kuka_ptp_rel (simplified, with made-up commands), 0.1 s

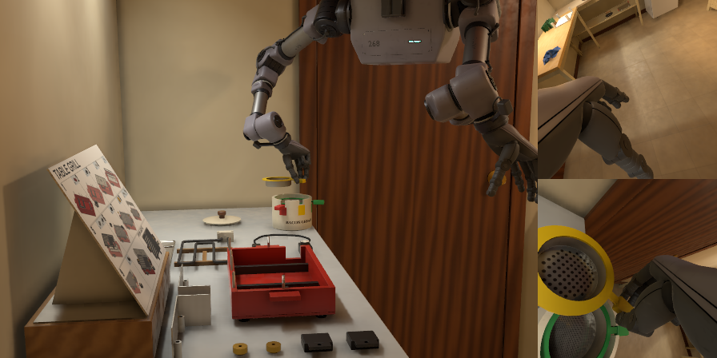R joints -55 60 107 -107 78 5, 15 -355 1018, 2 30 -95, -100 9 1, 16, tips 14 31 124, 22 61 126, 5 62 125, -12 42 56, -28 39 51. L joints 39 6 57 -22 -108 132, 562 422 1120, 24 2 -97, 72 -67 17, 96, tips 15 12 123, 26 -105 124, 5 -106 125, -16 -106 122, -40 -102 103. Torso joints 800. Base. Camera 1795 610 1334, -84 -52 -15, -52 85 -1

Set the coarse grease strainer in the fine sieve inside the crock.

R: PTP_REL {A1 2.57, A2 -2.21, A3 0.05, A4 1.19, A5 0.39, A6 4.65}
R: GRIP(0.7)
L: PTP_REL {A1 0.05, A2 0.01, A3 -0.06, A4 0.00, A5 0.03, A6 0.00}
